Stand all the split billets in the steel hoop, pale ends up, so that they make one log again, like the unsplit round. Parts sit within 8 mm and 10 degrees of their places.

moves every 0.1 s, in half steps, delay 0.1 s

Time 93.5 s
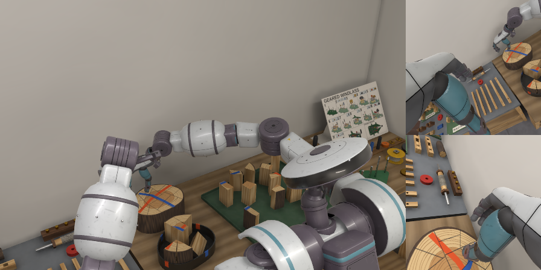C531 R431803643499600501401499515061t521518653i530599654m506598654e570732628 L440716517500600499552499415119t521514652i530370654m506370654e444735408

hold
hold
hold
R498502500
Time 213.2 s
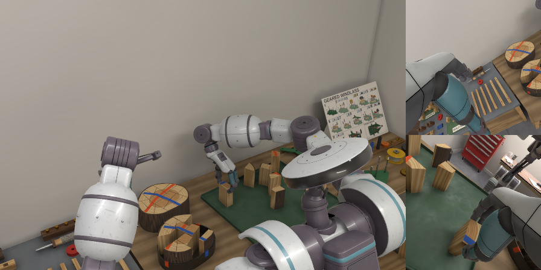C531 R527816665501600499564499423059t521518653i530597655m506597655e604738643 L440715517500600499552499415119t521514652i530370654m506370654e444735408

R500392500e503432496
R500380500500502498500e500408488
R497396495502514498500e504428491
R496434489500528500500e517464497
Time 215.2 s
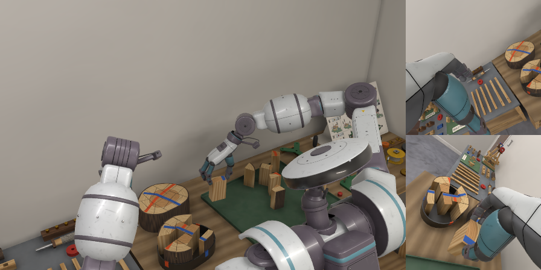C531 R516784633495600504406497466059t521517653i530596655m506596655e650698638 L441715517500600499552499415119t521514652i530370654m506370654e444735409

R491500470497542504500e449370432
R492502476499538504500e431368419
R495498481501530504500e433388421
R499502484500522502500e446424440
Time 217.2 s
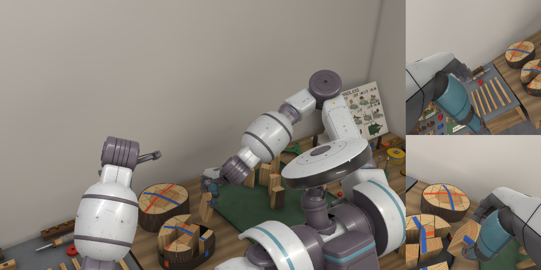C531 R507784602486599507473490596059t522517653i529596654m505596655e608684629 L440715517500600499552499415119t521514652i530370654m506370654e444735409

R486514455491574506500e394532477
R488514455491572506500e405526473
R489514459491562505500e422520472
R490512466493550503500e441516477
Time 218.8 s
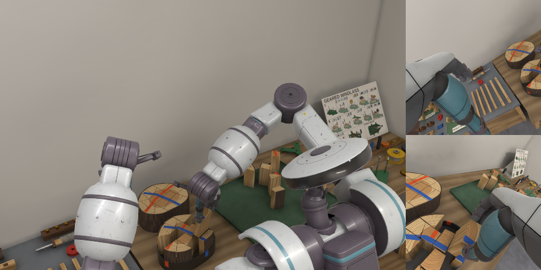C531 R502791589486599507546500589059t521517653i529596654m506596654e579693621 L440715517500600499552499415119t521514652i530370654m506370654e444735409

R503500496
R505500497
R505500497
R502498500500500498500
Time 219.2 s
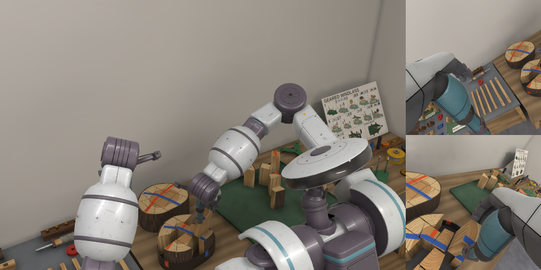C531 R503791589486599507546500589059t521517653i529596654m506596654e579693622 L440715517500600499552499415119t521514652i530370654m506370654e444735409

R496500501497500493500
R487500504494500489500
R482502507493500484500
R482502507495500485500
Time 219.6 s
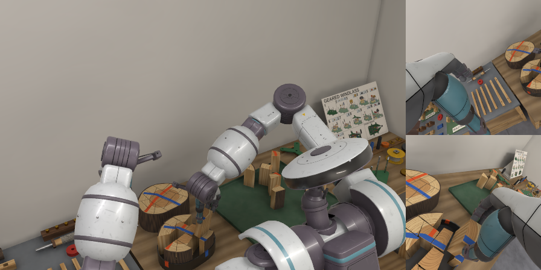C531 R502791589490599505546500589059t521517653i529596654m506596654e578694621 L440715517500600499552499415119t521514652i530370654m506370654e444735409

R483502505495500485500
R485502505495500485500
R489504504
R495506503
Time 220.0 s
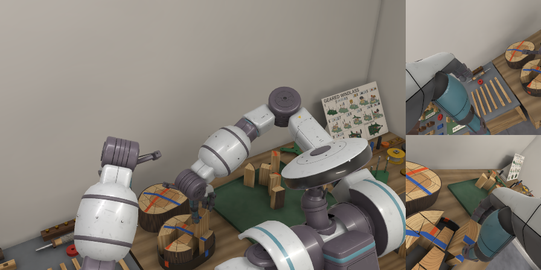C531 R499792590502600501546498589059t521517653i529596654m506596654e574696620 L440715517500600499552499415119t521514652i530370654m506370654e444735409

hold
hold
hold
hold
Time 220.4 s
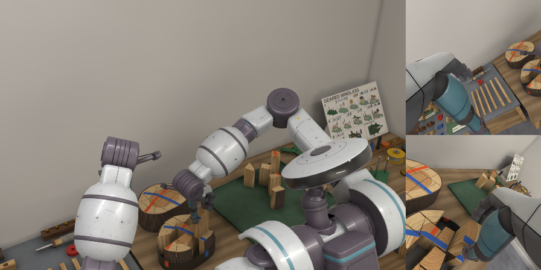C531 R499793591503600501546498589059t521517653i529596654m506596654e573697620 L440715517500600499552499415119t521514652i530370654m506370654e444735409

R498518498
R498534500
R498542500e486518500
R498538500500502502500
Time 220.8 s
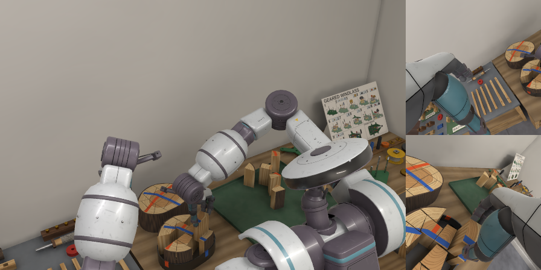C531 R498797590503600501546498589059t521517653i529596654m506596654e572699620 L440715517500600499552499415119t521514652i530370654m506370654e444735408

R498548498
R498560498
R498560498
R498548500
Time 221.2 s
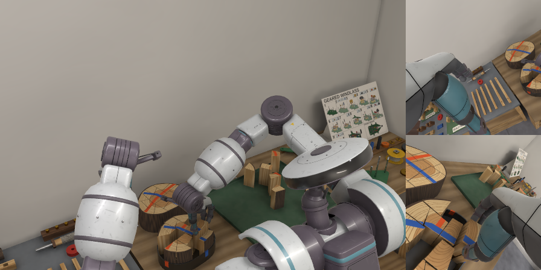C531 R498808590502600501547498588059t521517653i529596654m506596654e569705620 L440715517500600499552499415119t521514652i530370654m506370654e444735408

R498536498e488518498
R500524498e492512499
R502514498e496506499
R502506500
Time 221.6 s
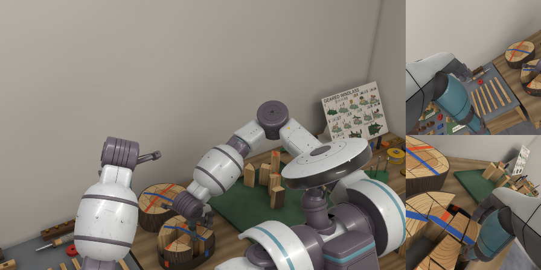C531 R498815590502600501547498588059t521517653i529596654m506596654e566710620 L440716517500600499552499415119t521514652i530370654m506370654e444735409

hold
R500502500
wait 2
Rt501515498i500492499m500495499
Rt500505500i500497500m500498500
Rt500499500i500501500m500501500
hold
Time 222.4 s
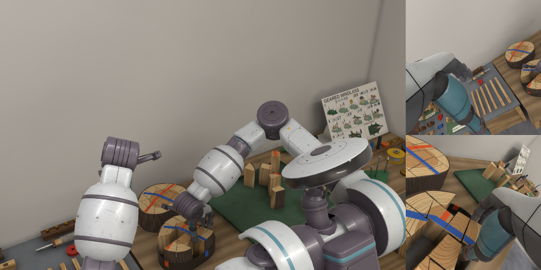C531 R498816590502600501547499588061t521516653i530597654m506597655e566710620 L440715517500600499552499415119t521514652i530370654m506370654e444735408

Rt500499500i500501500m500501500
Rt500499500m500501500
Rt500497500i500503500m500503500
Rt500496500i500504500m500504500
Rt500498500m500503500
hold
Rt500501500
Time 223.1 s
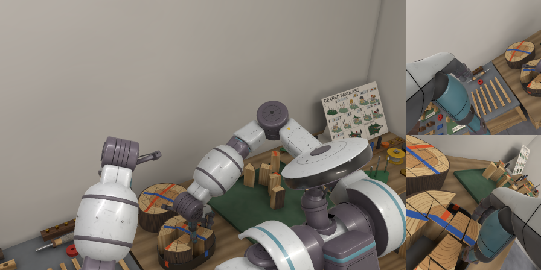C531 R498816590502600501547498588069t521512653i530602654m506602654e566710620 L440715517500600499552499415119t521514652i530370654m506370654e444735408

hold
R500494500t500502500
R500466500t500501500
R503436507
R521422532500498500500e550446513
R542428560
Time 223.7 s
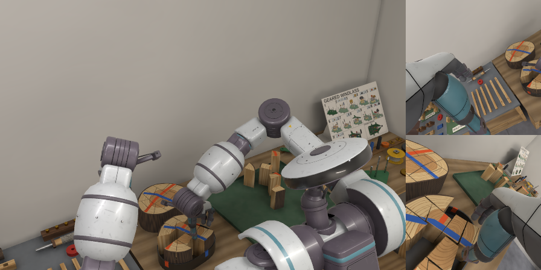C531 R498809590502600501547498588068t521514653i530602654m506602655e568706621 L440716517500600499552499415119t521514652i530370654m506370654e444735408

R561454588500496500500
R571484604e603482547
R574500609500496500500e604490543
R574500609e609492540
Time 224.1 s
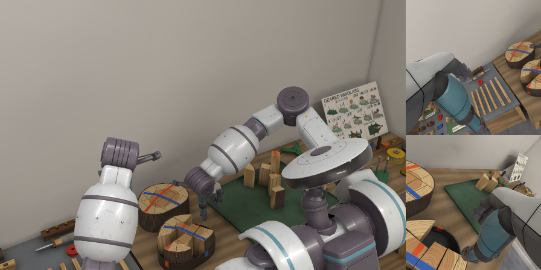C531 R509799606502600501545499589068t521514653i530602654m506602654e587699628 L440715517500600499552499415119t521514652i530370654m506370654e444735408

R572500606502498500500e607498535
R574498607502498498500e607498529
R574500607502496498500e605504525
R574500609e602502518
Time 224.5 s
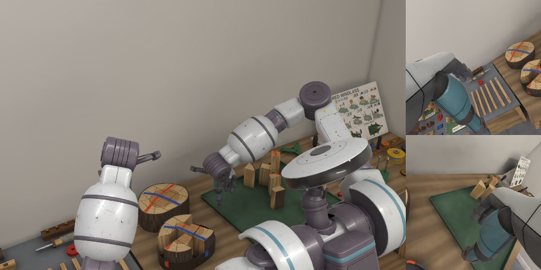C531 R525800629502600501543499590068t521514653i530602654m506602654e609698636 L440715517501600499552499415119t521514652i530370654m506370654e444735408

R574500609502498500500e603504514
R572498606502498500500e602506510
R572500606502496500500e599508505
R572500606e597518505
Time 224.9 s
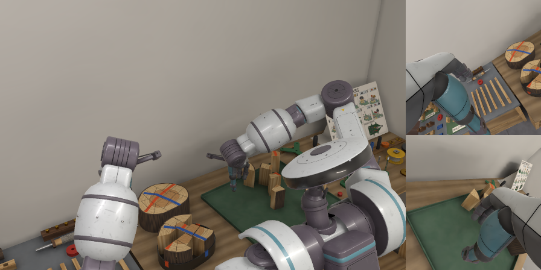C531 R540799652502600501541498591068t521514653i530602654m506602654e631699639 L440715517500600499552499415119t521514652i530370654m506370654e444735408

R572498608502498502500e602542508
R574502609502498502500e601548506
R576508609502496500500e586536499
R570504606e576538497
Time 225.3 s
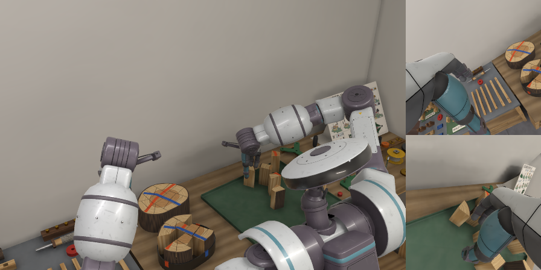C531 R555800674502600501539498592068t521514653i530602654m506602655e652706641 L440716517501600499552499415119t521514652i530370654m506370654e444735408

R566506597502498500500e569548498
R560510588502498500500
R548508572
R537508553
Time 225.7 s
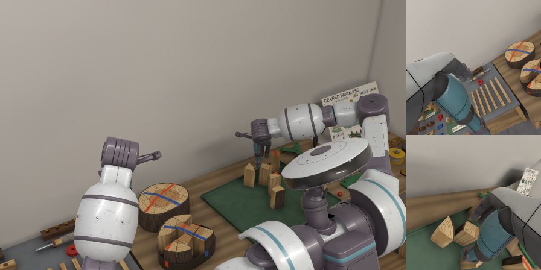C531 R570801695502600501537498593068t521514653i530602654m506602654e666714640 L440715517500600499552499415119t521514652i530370654m506370654e444735408

R519504530
hold
hold
hold
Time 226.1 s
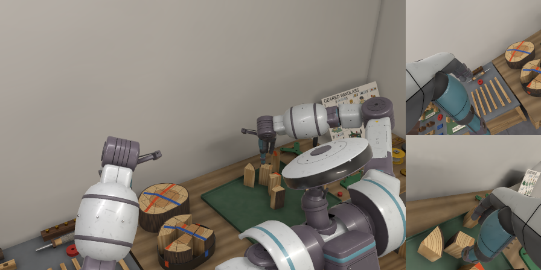C531 R575802702501600502536498593068t521514653i530602654m506602655e669717640 L440715517500600499552499415119t521514652i530370654m506370654e444735408

hold
hold
R500516500t500503500i500496500m500496500
R500532500t500505500i500495500m500495500e495508503
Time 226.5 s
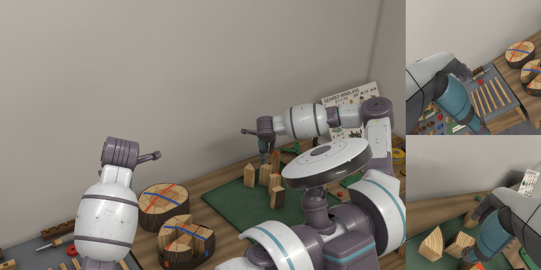C531 R575802702502600502536497593068t521514653i530602654m506602655e669717640 L440715517500600499552499415119t521514652i530370654m506370654e444735408

R500542500i500495500m500495500e493512505
R498540500t500504500i500495500m500495500e493512505
R500538500t500504500e495516505
R500534500t500504500e493514505
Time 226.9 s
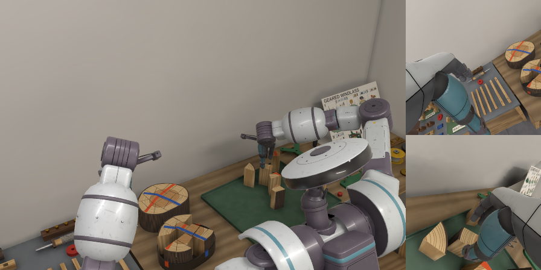C531 R575809702502600502536497593059t521518653i530597654m506597655e668719641 L440715517500600499552499415119t521514652i530370654m506370654e444735409

R500528500t500504500i500497500m500499500e497512504
R500522500t500500499i500499500e498506502
Rt500502500i500498500m500499500
Rt499500500i500501500
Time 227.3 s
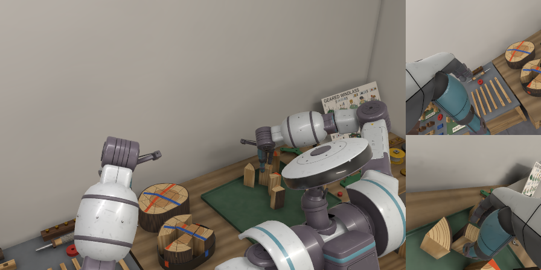C531 R575816702502600502536497593051t522522653i530593654m506594654e667721642 L440715517500600499552499415119t521514652i530370654m506370654e444735408

R500500500t500500501
hold
Rt500502500i500498500m500498500
Rt500506499i500495500m500495500
hold
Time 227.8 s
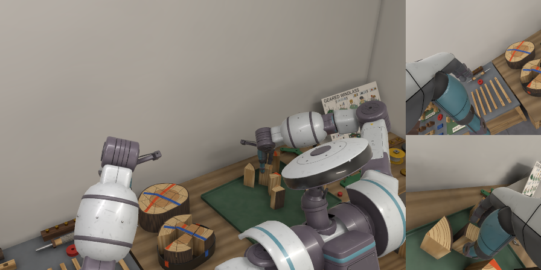C531 R575816702502600502536497593050t521523654i530593654m506592654e666721642 L440715517500600499552499415119t521514652i530370654m506370654e444735408

Rt500505500i500495500m500495500
Rt500503500i500495500m500495500
Rt500503500m500495500
Rt500504500i500495500m500495500
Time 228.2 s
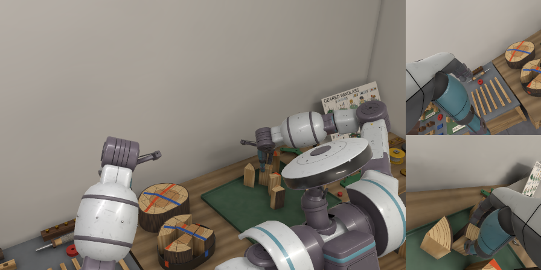C531 R575816702502600502536497593039t521528653i530587654m506587654e666721642 L440715517500600499552499415119t521514652i530370654m506370654e444735408

Rt500499500i500495500m499500500
Rt500501500i501500500m500499500
Rt500507499i500497499m500497499
Rt501515497i500494498m501495498
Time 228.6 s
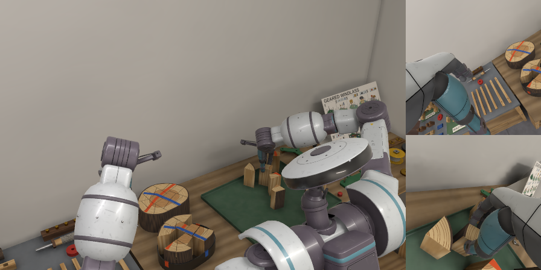C531 R575816702502600502536497593036t521528653i530584655m506585655e666721642 L440715517500600499552499415119t521514652i530370654m506370654e444735408

Rt502519496i500490497m500494498
R500494500m500494498
R500464500i500489497m500493498
R500428500
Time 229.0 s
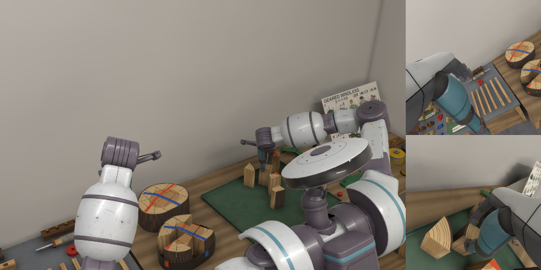C531 R575815702502600502536497593033t522531653i530584654m506584654e666721642 L440715517500600499552499415119t521514652i530370654m506370654e444735408

R500394500e519458485
R501380496500498500500e515448482
R495394493500488500500e522456481
R492426488500474498500
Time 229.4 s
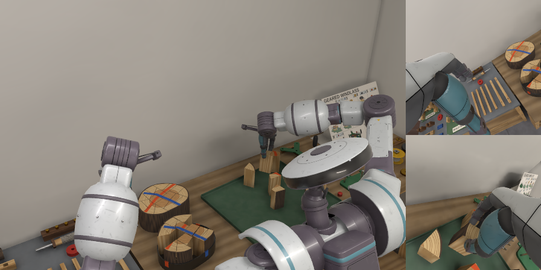C531 R575794702501600503535497594033t522530653i530583654m506584654e670714639 L440715517500600499552499415119t521514652i530370654m506370654e444735408

R481452478498456498500
R471466466498440498500e542496483
R463480455498430500500e544504483
R460488448498426500500e544506483
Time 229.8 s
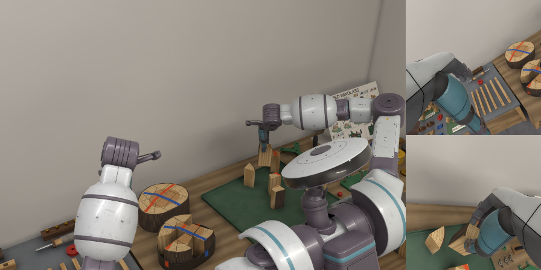C531 R570784696502600502501498600033t522530653i530583654m506584654e677711636 L440715517500600499552499415119t521514652i530370654m506370654e444735408

R457496444498426500500e535512488
R455500445498426500500e528512491
R455502445498426502500e521514494
R457500448496424501500e517516497
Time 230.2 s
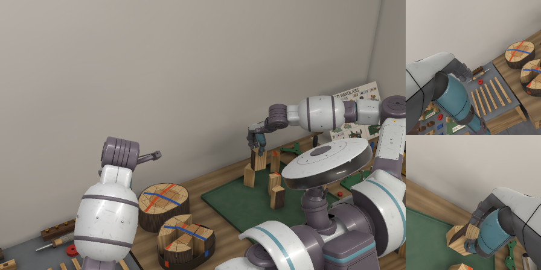C531 R561783685503600503450499587033t522530653i530583654m506584654e684712633 L440715517500600499552499415119t521514652i530370654m506370654e444735408

R457500446496424501500e506514501
R457500446496426501500e495510505
R457500446498426500500
R455500447498424500500
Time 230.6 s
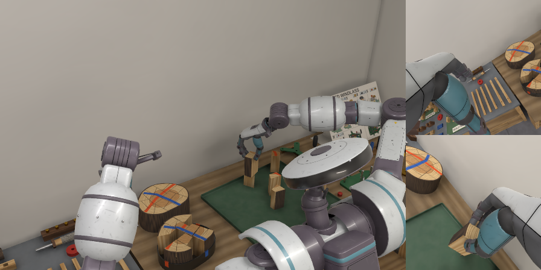C531 R552783674502600502413501549033t522530653i530583654m506584654e685714633 L440715517500600499552499415119t521514652i530370654m506370654e444735408

R455504445496424499500
R455502447494426501500e455526524
R455502447494426499500e446526527
R455500445496426499500e436528529
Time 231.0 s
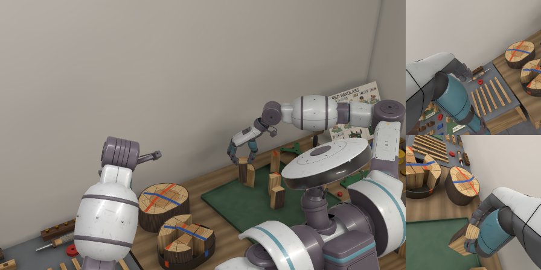C531 R543783663502600502400502497033t522530653i530583654m506584654e678718637 L440716517500600499552499415119t521514652i530370654m506370654e444735409

R453498445496424499500e428524528
R455504443496424499500e418524528
R453502445496424499500e408522526
R455504445496426497500e402522523
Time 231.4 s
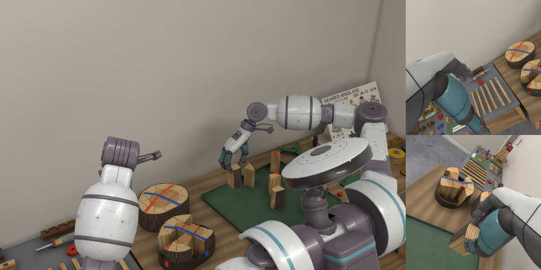C531 R535783653501600502412502452033t522530653i530583654m506584654e664723643 L440715517500600499552499415119t521514652i530370654m506370654e444735408

R455500445496426497500e393516520
R455502445496426497500e388514515
R455502443496424497500e389512509
R453502443498424498500e382510503
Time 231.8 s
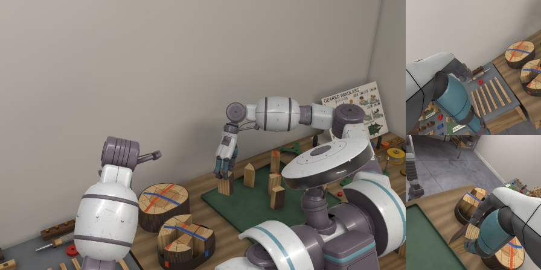C531 R525783640501600501455501411033t522530653i530583654m506584654e644727646 L440715517500600499552499415119t521514652i530370654m506370654e444735409

R453504445498426498500e383508497
R455506445498426498500e384506491
R455506445498424498500e383504485
R455506443498424498500e384502479
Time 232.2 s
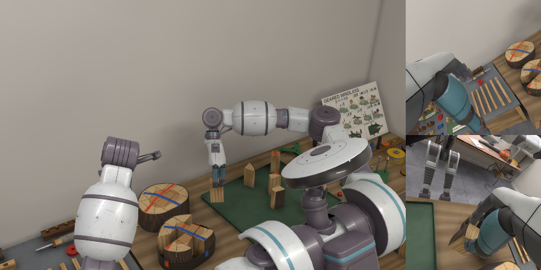C531 R516784629501600500507500400033t522530653i530583654m506584654e621729646 L440715517500600499552499415119t521514652i530370654m506370654e444735409

R455510443498426498500e389502474
R455510445498426498500e392502469
R457512446500426500500e396488465
R458514448500430500500e405472461
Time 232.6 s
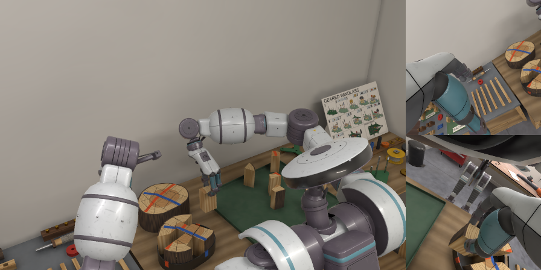C531 R508785619501600499552498414033t522530653i530583654m506584654e598729641 L440715517500600499552499415119t521514652i530370654m506370654e444735408

R465514455500440498500e422466462
R472506464500452498500e440456463
R485508479500472500500e465470478
hold
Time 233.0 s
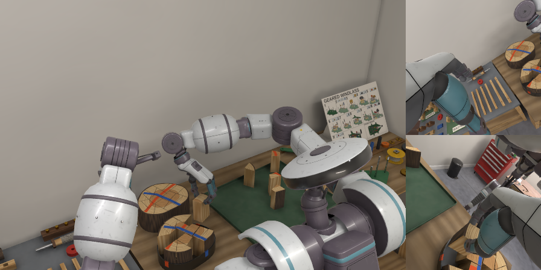C531 R501788610502600499583497445033t522530653i530583654m506584654e582723633 L440716517500600499552499415119t521514652i530370654m506370654e444735408

hold
hold
hold
hold
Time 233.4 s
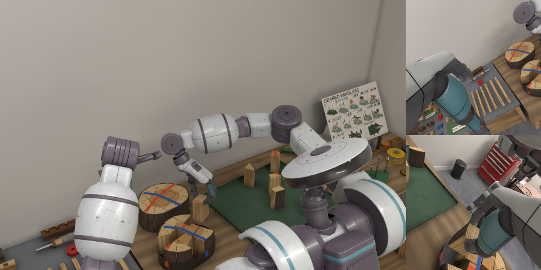C531 R500788609502600499586498449033t522530653i530583654m506584654e580721632 L440715517500600499552499415119t521514652i530370654m506370654e444735409

hold
R500500498
hold
hold
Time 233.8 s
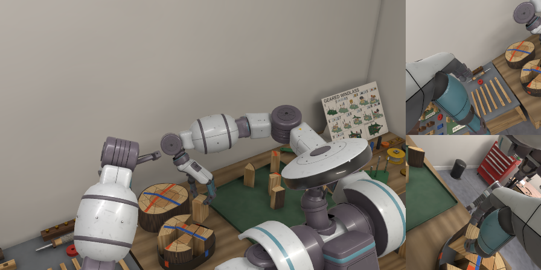C531 R500788609502600499586498448033t522530653i530583654m506584654e580721632 L440715517500600499552499415119t521514652i530370654m506370654e444735409

R500498500
hold
hold
R502506498498498500500
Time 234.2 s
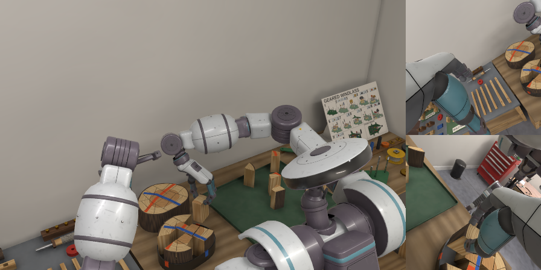C531 R500788609502600499586498448033t522530653i530583654m506584654e580721632 L440715517500600499552499415119t521514652i530370654m506370654e444735409

R504512499498496502500
R504512499498496502500
R502510500
R500518500
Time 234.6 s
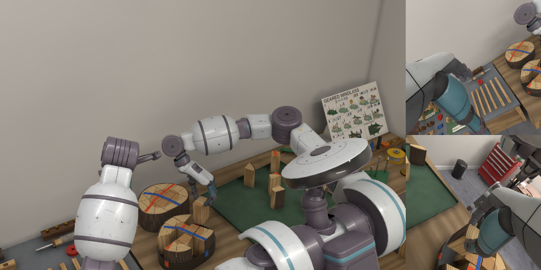C531 R501790609501600498587498450033t522530653i530583654m506584654e581722633 L440715517500600499552499415119t521514652i530370654m506370654e444735409

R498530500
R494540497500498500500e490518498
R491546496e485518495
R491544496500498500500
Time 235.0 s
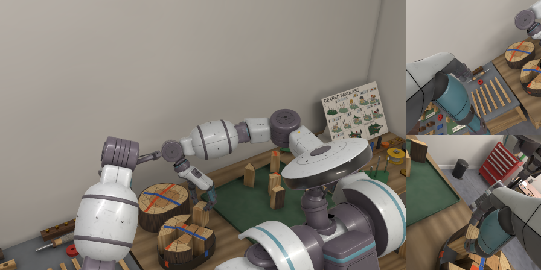C531 R500797608501600498587498451033t522530653i530583654m506584654e580726633 L440715517500600499552499415119t521514652i530370654m506370654e444735409

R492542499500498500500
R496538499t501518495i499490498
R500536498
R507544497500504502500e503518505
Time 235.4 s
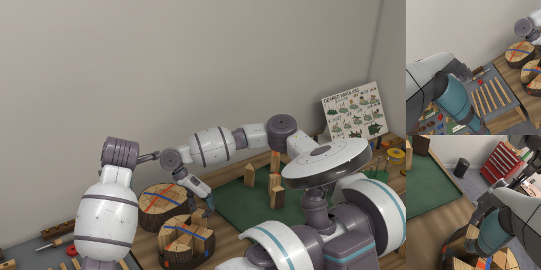C531 R498805608502600498588498452032t522531653i530583654m506584654e577731632 L440715517500600499552499415119t521514652i530370654m506370654e444735408

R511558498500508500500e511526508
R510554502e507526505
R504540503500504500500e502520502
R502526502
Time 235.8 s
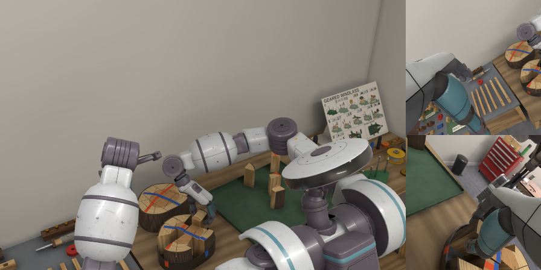C531 R500813607501600498586498449032t521531652i529583654m506584654e578735633 L440715517500600499552499415119t521514652i530370654m506370654e444735408

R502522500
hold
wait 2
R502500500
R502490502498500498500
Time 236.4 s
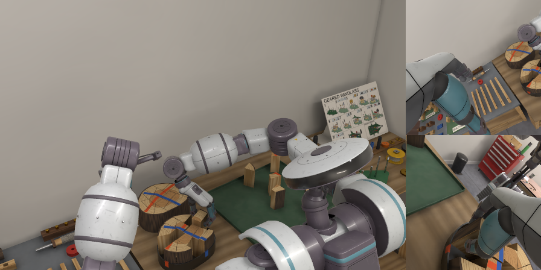C531 R500815608500600498585499448032t521531652i529583654m506584654e579736633 L441715517500600499552499415119t521514652i530370654m506370654e444735408

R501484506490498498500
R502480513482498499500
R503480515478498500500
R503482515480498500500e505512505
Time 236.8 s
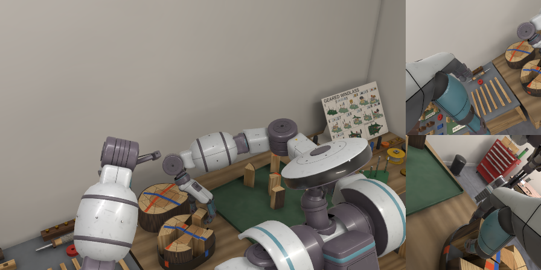C531 R500812608501600492586495449033t521531652i529584654m506584654e580737634 L440715517500600499552499415119t521514652i530370654m506370654e444735408

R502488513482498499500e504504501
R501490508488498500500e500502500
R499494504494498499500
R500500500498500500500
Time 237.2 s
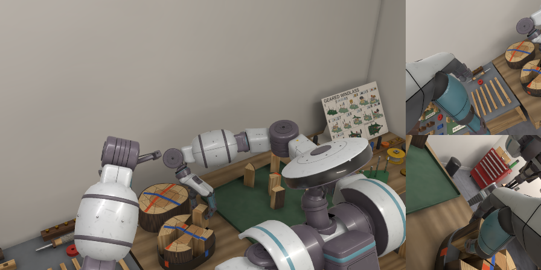C531 R501809611501598479587488451033t521531652i529584654m506584654e581738635 L440715517500600499552499415119t521514652i530370654m506370654e444735408

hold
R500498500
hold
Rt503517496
